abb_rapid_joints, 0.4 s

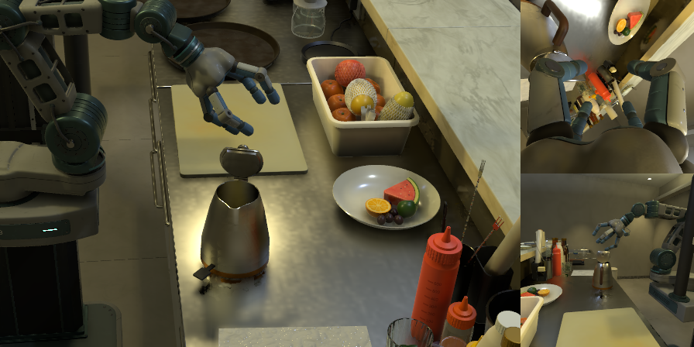R joints -76 -3 -35 128 7 38 5, 196 510 307, 22 71 -67, 28 61 74, 93, tips 0 -56 157, 57 0 157, 0 56 157, -56 0 157. Torso joints 536. Camera 1668 256 1169, -82 15 -56, 15 99 5
MoveAbsJ [-76.4,-3.3,-34.9,128.3,6.7,38.4,5.5], vmax, fine, tool0;
g_MoveTo 93.2;
Set_thumb [0.0,-56.5,157.4];
Set_index [56.6,0.0,157.4];
Set_middle [0.0,55.7,157.5];
Set_ring [-55.9,0.0,157.3];
Set_torso [535.9];

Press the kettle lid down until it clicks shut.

MoveAbsJ [-76.0,-4.3,-33.6,135.8,5.6,25.1,1.3], vmax, fine, tool0;
g_MoveTo 93.1;
Set_thumb [0.0,-57.2,157.4];
Set_index [56.2,0.0,157.4];
Set_middle [0.0,55.6,157.5];
Set_ring [-55.5,0.0,157.4];
